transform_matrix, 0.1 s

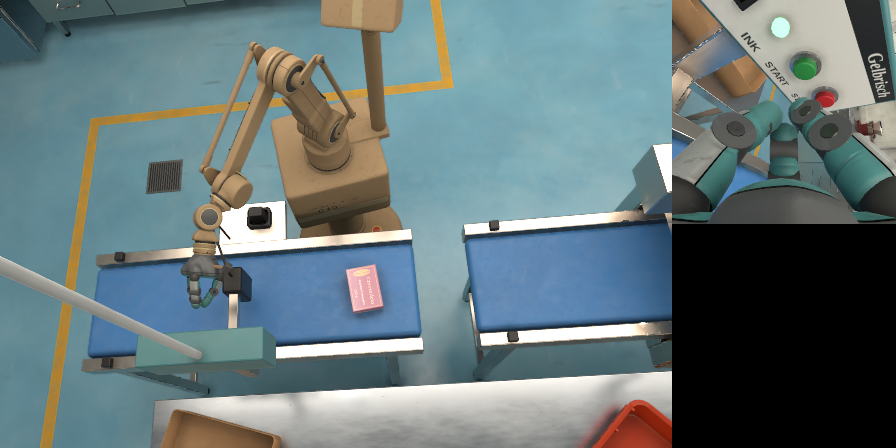R 537 -423 364, 89 -32 -31, -15 -87 47, 8, tips 0 -13 120, 14 8 122, -13 8 122. Camera 1004 4 1707, -40 -2 -92, 22 97 -12
matrix: 0.421 -0.151 0.894 0.537 0.377 -0.868 -0.324 -0.423 0.825 0.474 -0.309 0.364; gripper: 0.008; thumb: 0.000 -0.013 0.120; index: 0.014 0.008 0.122; middle: -0.013 0.008 0.122

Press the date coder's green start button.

matrix: 0.422 -0.151 0.894 0.553 0.377 -0.868 -0.324 -0.435 0.825 0.473 -0.309 0.361; gripper: 0.003; thumb: 0.000 -0.008 0.118; index: 0.012 0.007 0.121; middle: -0.012 0.007 0.121
